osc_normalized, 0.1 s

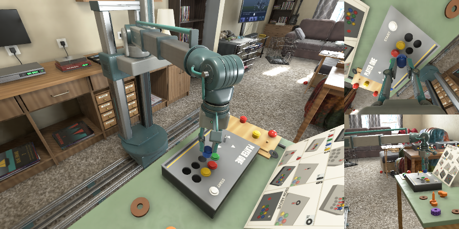R 839 -342 156, 0 1 -100, -81 -59 -1, 24. Base. Camera 1004 -672 513, -57 60 -57, 72 69 1

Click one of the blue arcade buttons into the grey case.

[0.008, -0.062, -0.064, 0.000, 0.000, 0.000, 0.75, 0.000, 0.000, 0.000]
